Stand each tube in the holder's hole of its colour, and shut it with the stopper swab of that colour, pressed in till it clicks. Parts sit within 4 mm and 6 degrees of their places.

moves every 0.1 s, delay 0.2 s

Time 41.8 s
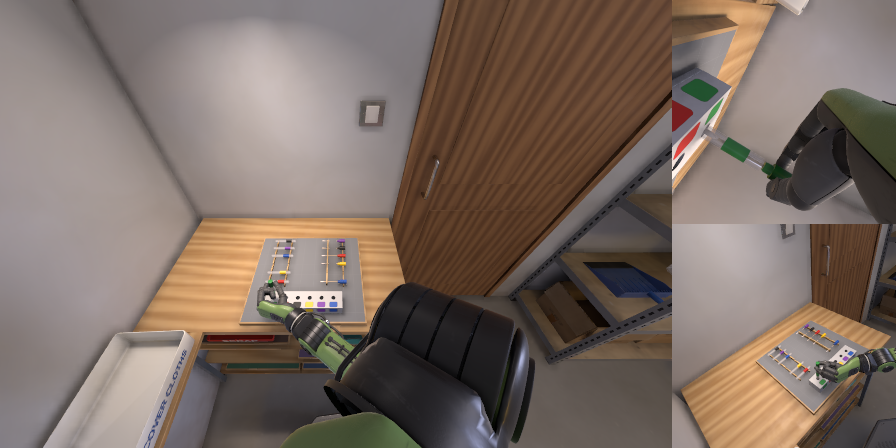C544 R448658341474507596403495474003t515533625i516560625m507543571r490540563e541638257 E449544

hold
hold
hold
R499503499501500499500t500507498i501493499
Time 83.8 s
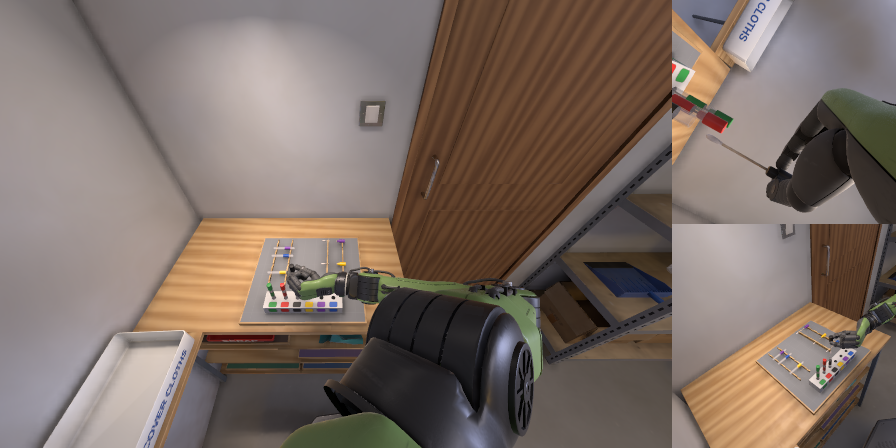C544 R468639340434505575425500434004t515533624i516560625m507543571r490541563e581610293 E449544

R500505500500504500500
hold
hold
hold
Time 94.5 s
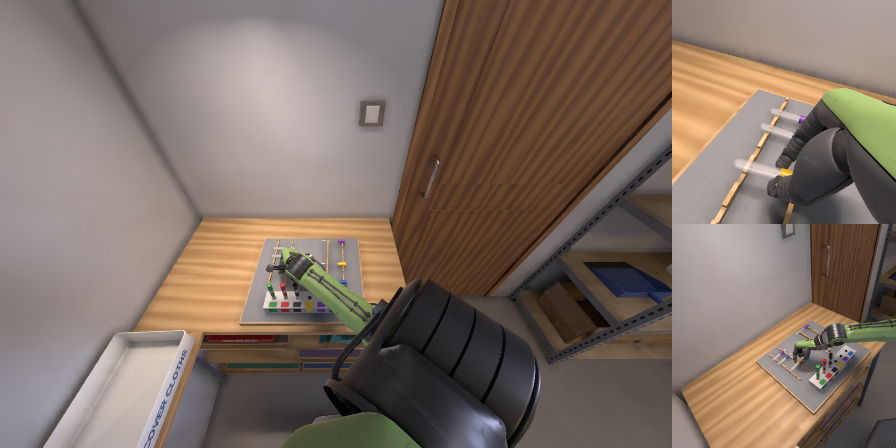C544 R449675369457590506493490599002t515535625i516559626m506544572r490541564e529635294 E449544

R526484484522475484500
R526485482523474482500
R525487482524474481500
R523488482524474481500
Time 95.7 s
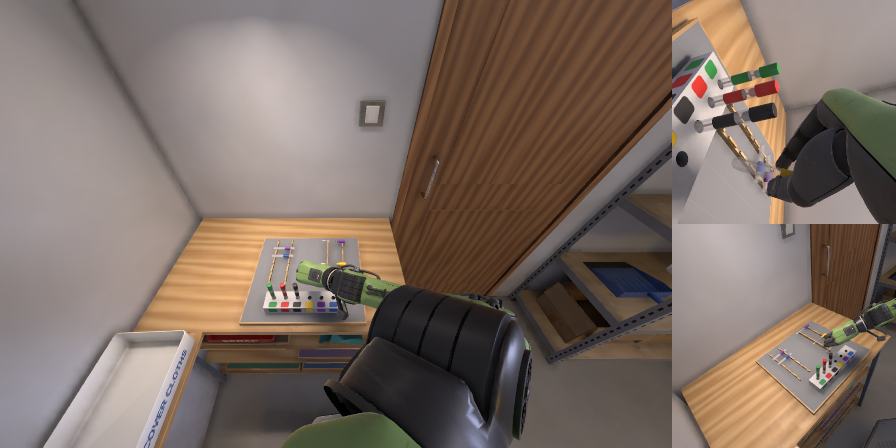C544 R478658351487573567402479503002t515535625i516559626m506544572r490541564e575615293 E449544

R499507479517484495500
R493509484513492500500
R492511491508499502500
R495512496504502501500
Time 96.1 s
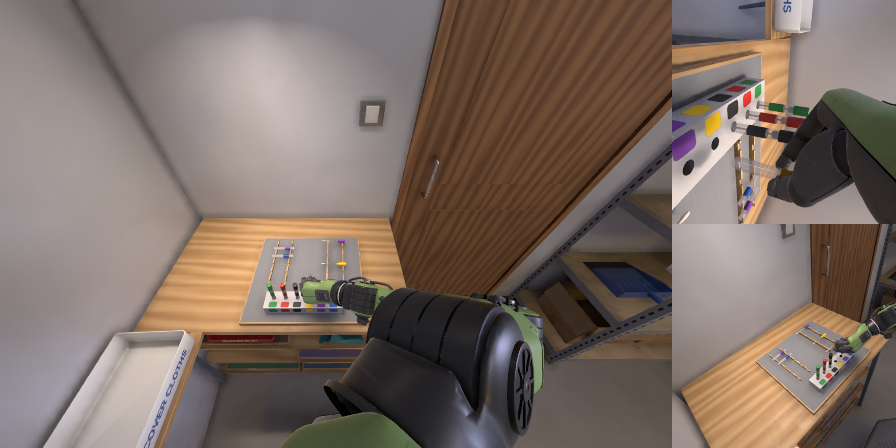C544 R479659342473554580405500469002t515535625i516559626m506544572r490541564e581612288 E449544

R498510499501502500500
hold
hold
hold
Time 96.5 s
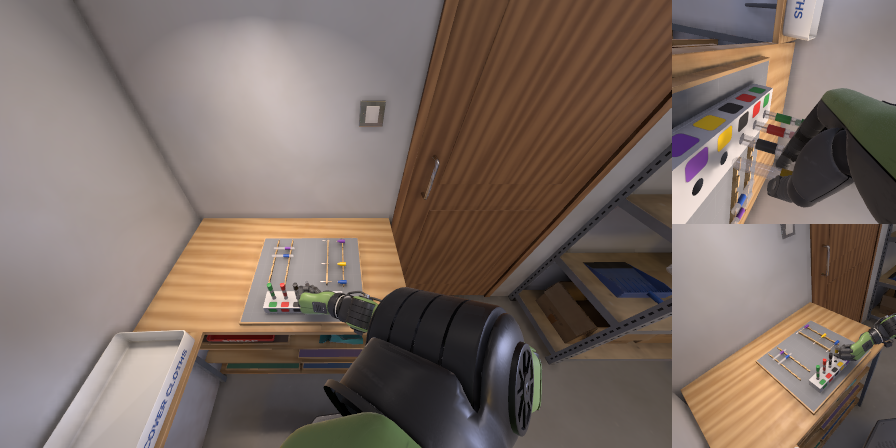C544 R477663340473547584405500469002t515535625i516559626m506544572r490541564e576620277 E449544

hold
R500502499
R499504499500501500500
R499505499
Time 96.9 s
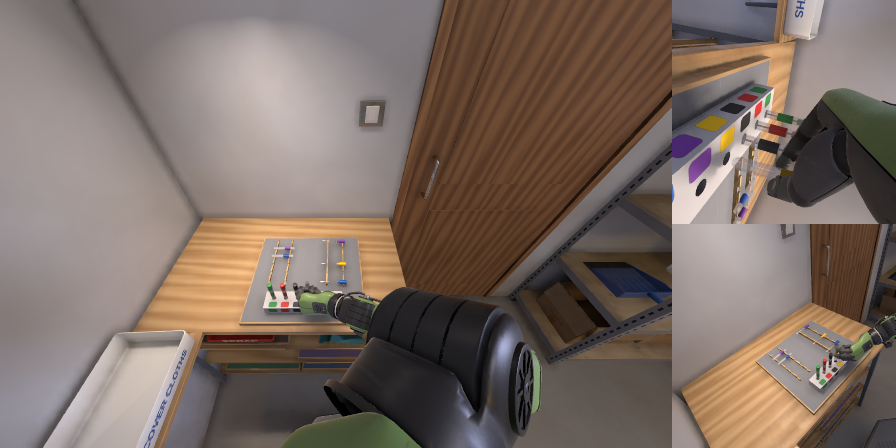C544 R477664340473547584405500469002t515535625i516559626m506544572r490541564e576620277 E449544

R499505500500501500500
R500507500500501500500
R500509500500502500500
R500511500
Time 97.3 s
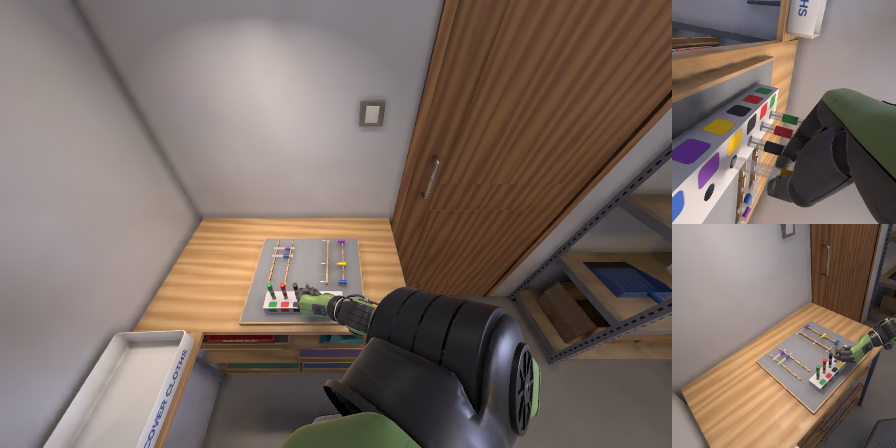C544 R477666340474547585404500471002t515535625i516559626m506544572r490541564e574622274 E449544

R500512500500502500500
R500511500
R500509500500501500500t501503499m500499499r500500499
R500506500
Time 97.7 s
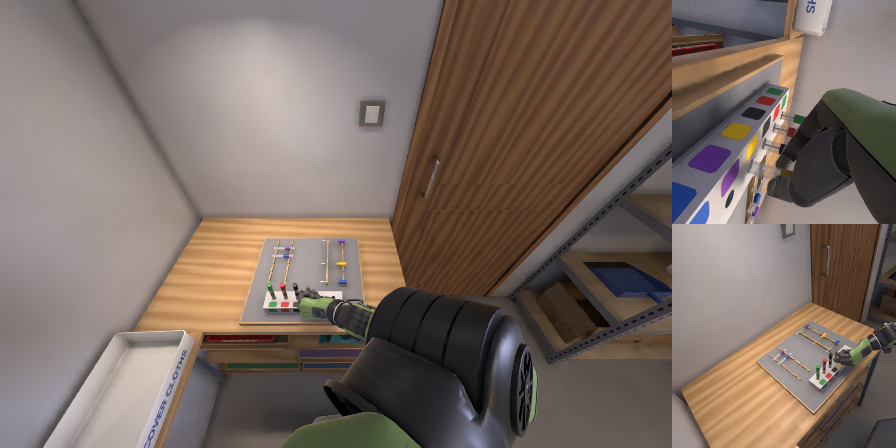C544 R477670340476547585404500473002t515535625i516559626m506544572r490541564e572624272 E449544

R500503500
hold
hold
Ri500498499
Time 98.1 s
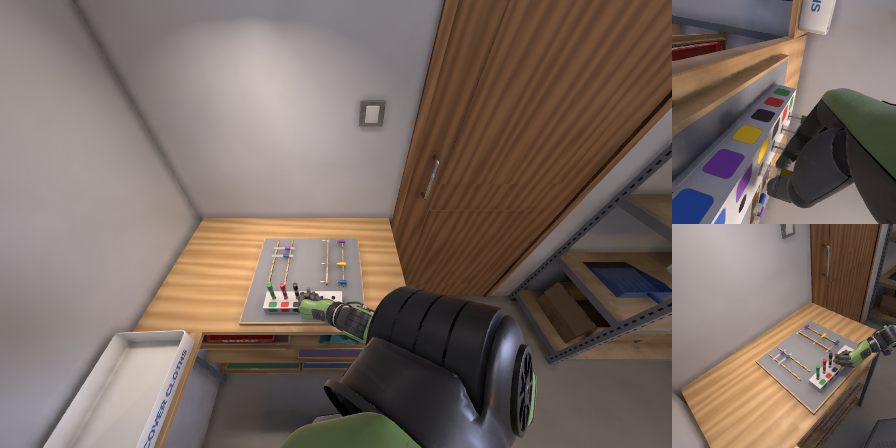C544 R477672340477547586403500474001t515535625i516560626m506543571r490541563e570625270 E449544

Rt500501500i500499500
Rt500499500i500501500
Rt500498500i500502500
Rt500496500i499503500
Rt500495500i499505500
Rt500495500m500500501r500500501
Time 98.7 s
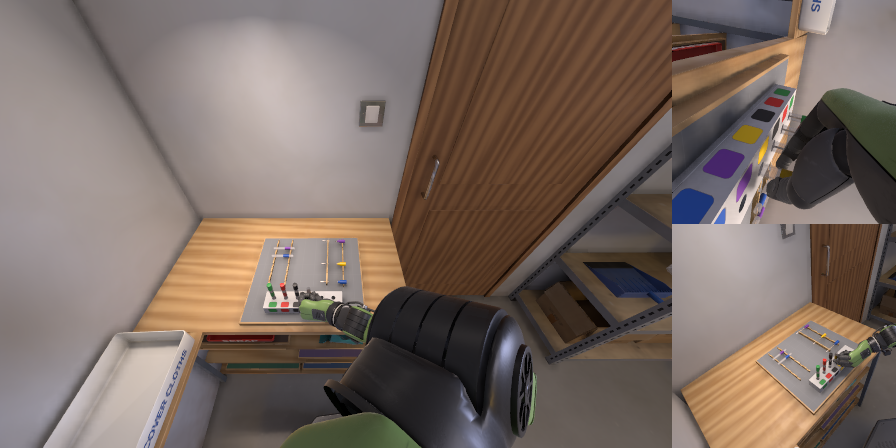C544 R477672340477547585403500474004t515533625i515561626m506543571r490541563e571625270 E449544

Ri500502500m500500502r500500502
Rt500499500m500500502
Rr500500502
R500499499m500500501
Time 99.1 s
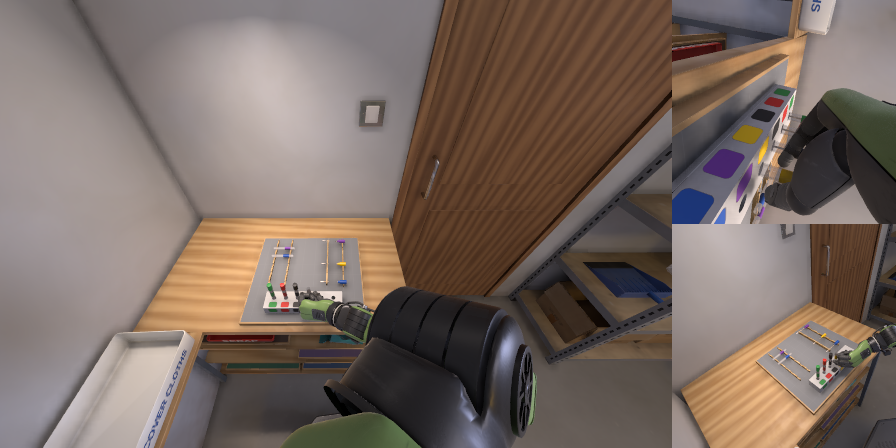C544 R477672340477547585403500474011t515528625i515565626m506543573r490540565e571625270 E449544

R501497496
R502493492499498501500t500500499
R505489487497497502500
R509486484494497502500
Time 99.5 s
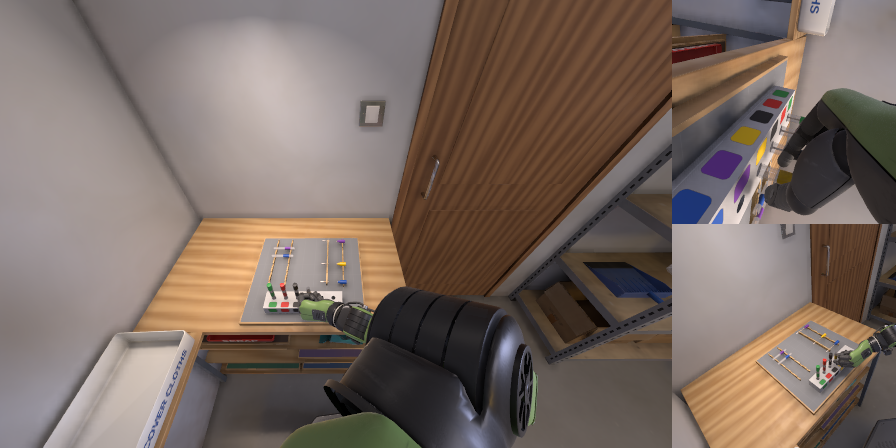C544 R478671338476547585404500473010t515528625i515565626m507543574r490540566e572624270 E449544

R515486487488499500500
R520489496482503497500
R523492511479509494500
R524495524479515493500
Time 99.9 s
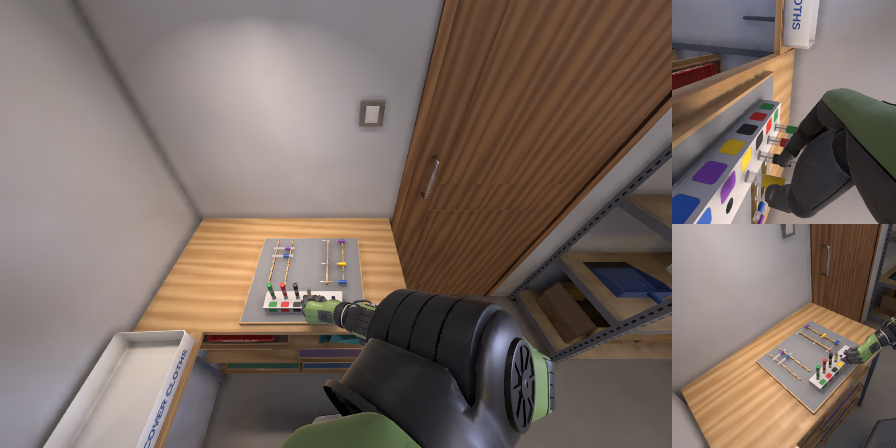C544 R482667333474557578404495472011t515528624i515565626m507543574r490540566e579618274 E449544

R523498533479524496500
R522500536480531500500
R518502536483535505500
R516504535486536508500
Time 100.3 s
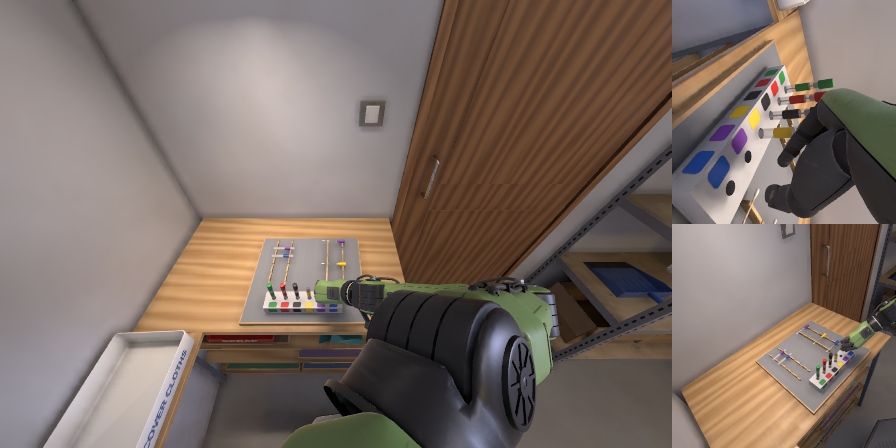C544 R495666345500582558400497505011t515528624i515565626m507543574r490540566e585600299 E449544

R514505534488537511500
R513505534490537512500
R512506534491537514500
R512507533492537515500
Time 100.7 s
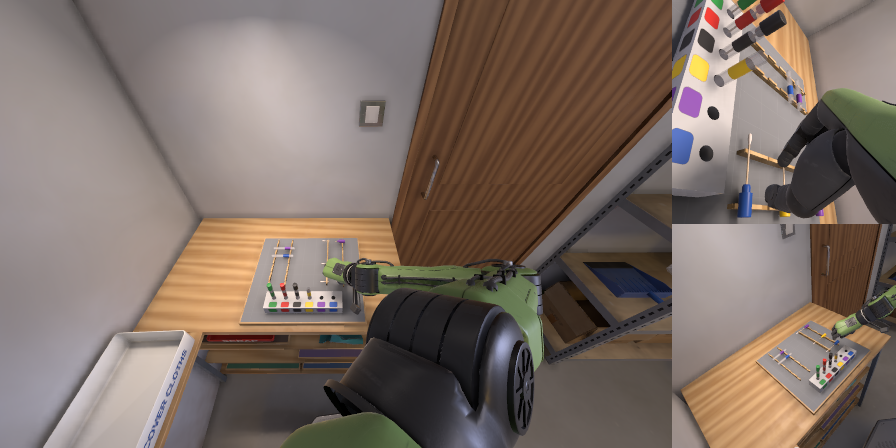C544 R502668358513592537418489556011t515528624i515565626m507543574r490540566e582601304 E449544

R512507531494535515500
R511506529495533514500
R510505526496530513500
R509505522497526512500
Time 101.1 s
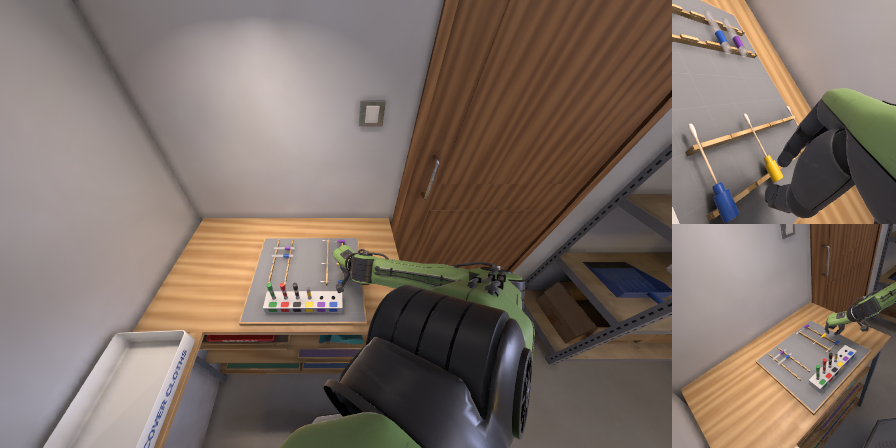C544 R507671369509597523453483587011t515528624i515565626m507543574r490540566e578604305 E449544

R508504517498521510500
R506502514499516508500
R505501510500512506500
R503501507500508504500
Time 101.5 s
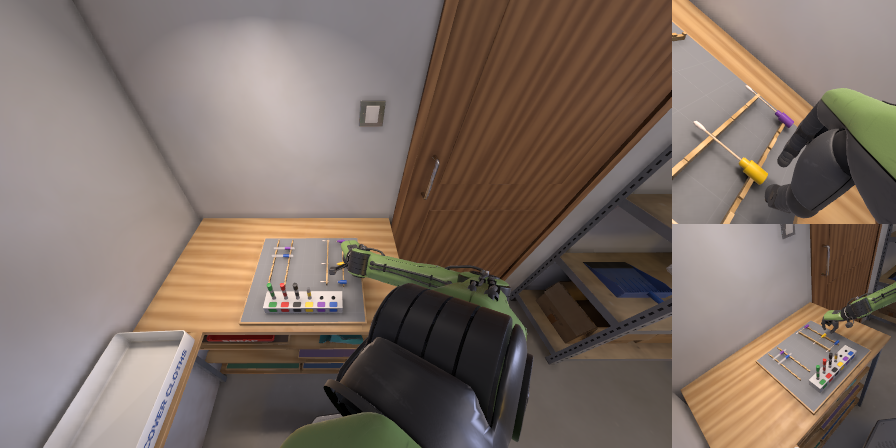C544 R510674378499598517492482598011t515528624i515565626m507543574r490540566e573610306 E449544

hold
hold
R500499500
hold
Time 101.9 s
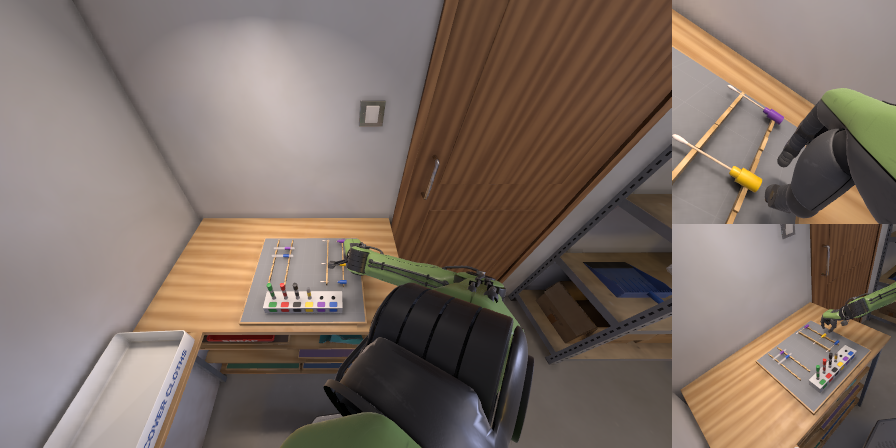C544 R511674380497598517500483598011t515528624i515565626m507543574r490540566e572610306 E449544

R499500500500500500500
R495500500
R491501500499501500500
R486504499498501500500
R484507499498501500500
R487511500497501500500
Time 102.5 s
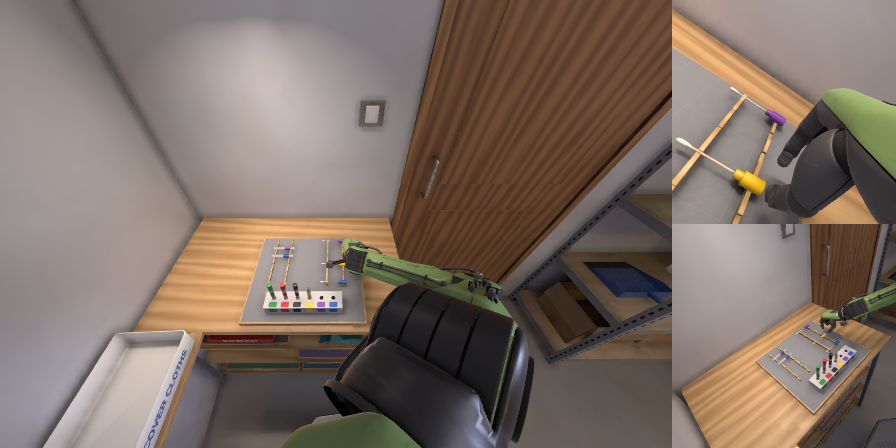C544 R508675379497599517501483599011t515528624i515565626m507543574r490540566e568614305 E449544

R492514500497501500500
R497512500
R500508500
R501504500
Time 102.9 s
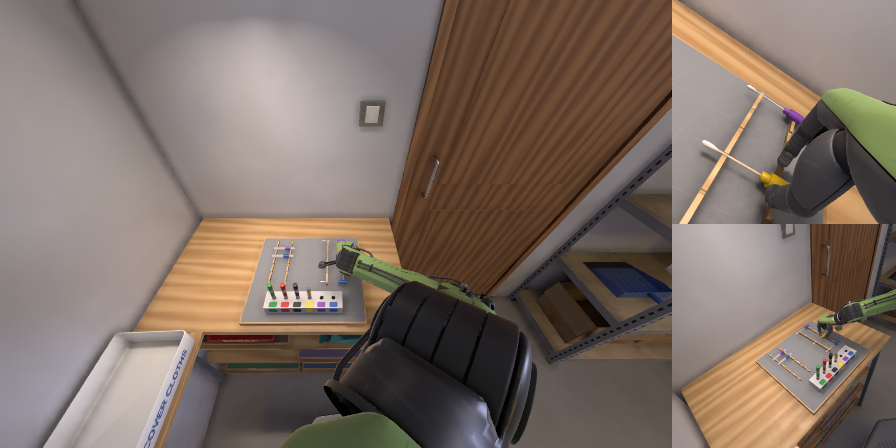C544 R504679379497599513502487599011t515528624i515565626m507543574r490540566e563619303 E449544

R501502500500500500500
hold
hold
Rt500503501i501494500
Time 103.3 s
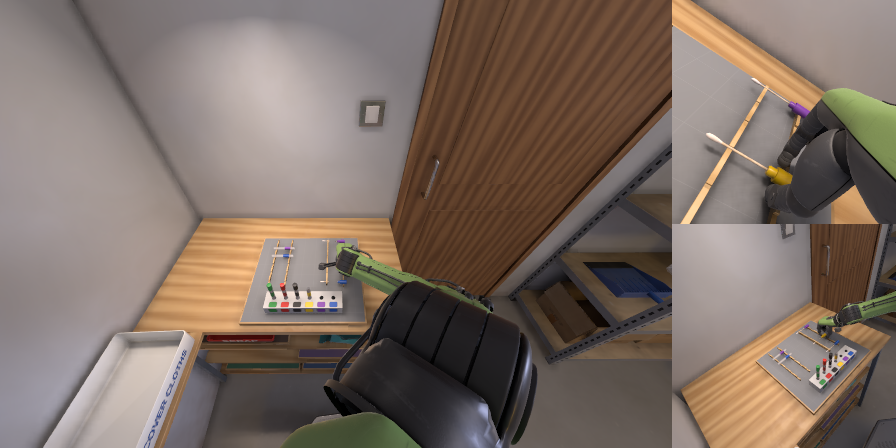C544 R504681379497599512502488599011t515528624i515565626m507543574r490540566e562620303 E449544

Rt500504501
Rt500505500i501493499
Rt499506500i500493500
Rt500506500i500499500
Rt500503499i500497499
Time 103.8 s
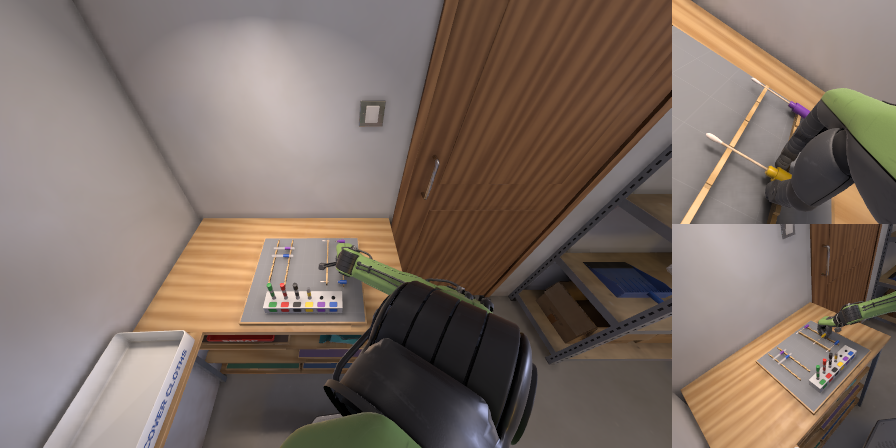C544 R504681379497599512502488599004t515532625i516559626m507543574r490540566e562620303 E449544

R500499500m500500499r500500499
R500495500501500500500m500500498r500500498
R499489499502499500500t500502499
R497485497503495499500
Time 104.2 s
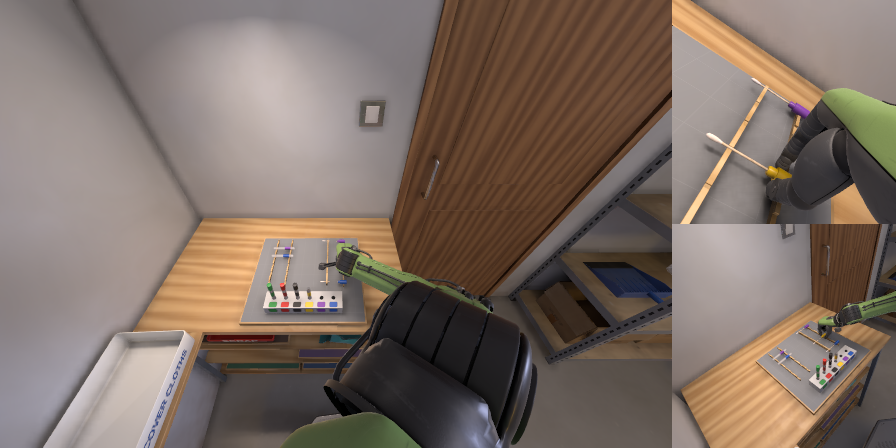C544 R504680379497599513502488599004t515532625i516559626m507543573r490541565e562619303 E449544

R494483496505489498500
R490484494506481497500
R488486491508474496500
R486486488509468494500
